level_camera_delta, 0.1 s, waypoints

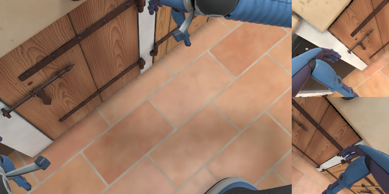R 69 734 472, 0 100 0, -65 0 76, 116, tips 15 -27 139, 23 111 142, 6 111 142, -11 111 137. L -310 734 103, 0 100 0, 65 0 -76, 116, tips 15 27 139, 23 -111 142, 6 -111 142, -11 -112 137. Camera 1427, 0 94 34, 100 0 0

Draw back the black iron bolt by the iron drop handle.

R500500500 L500500500500500500492i496500500m499538490r499531496
